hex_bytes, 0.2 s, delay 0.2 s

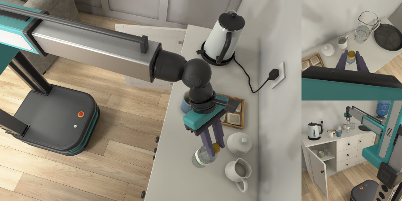R 213 596 145, 36 80 -47, -79 0 -61, 32. Camera 1612, 1 89 46, 100 -2 0

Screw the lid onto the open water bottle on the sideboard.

8018027FB7427F592BFFF
